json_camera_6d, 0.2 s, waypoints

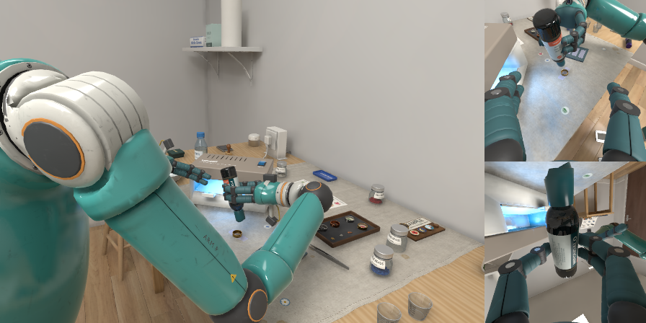R -23 71 815, -80 -4 60, -60 19 -78, 35, tips 0 -28 145, 12 24 147, -12 25 147. L -135 73 829, 82 55 -12, -33 31 -89, 126, tips 0 76 145, 12 -74 147, -12 -74 147. Base. Camera 1226, 1 -94 -33
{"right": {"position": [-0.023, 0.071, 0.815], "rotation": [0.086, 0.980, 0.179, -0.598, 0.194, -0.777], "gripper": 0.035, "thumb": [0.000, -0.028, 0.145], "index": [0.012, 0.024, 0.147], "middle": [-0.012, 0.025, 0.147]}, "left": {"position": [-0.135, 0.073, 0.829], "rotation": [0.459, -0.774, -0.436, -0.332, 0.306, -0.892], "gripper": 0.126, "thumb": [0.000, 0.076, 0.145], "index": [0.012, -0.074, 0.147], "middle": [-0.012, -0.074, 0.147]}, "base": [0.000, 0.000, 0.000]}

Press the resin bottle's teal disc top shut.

{"right": {"position": [-0.023, 0.069, 0.814], "rotation": [0.014, 0.996, 0.084, -0.602, 0.076, -0.795], "gripper": 0.020, "thumb": [0.000, -0.021, 0.143], "index": [0.012, 0.018, 0.145], "middle": [-0.012, 0.019, 0.145]}, "left": {"position": [-0.135, 0.073, 0.829], "rotation": [0.459, -0.774, -0.436, -0.332, 0.306, -0.892], "gripper": 0.126, "thumb": [0.000, 0.075, 0.145], "index": [0.012, -0.074, 0.147], "middle": [-0.012, -0.074, 0.147]}, "base": [0.000, 0.000, 0.000]}
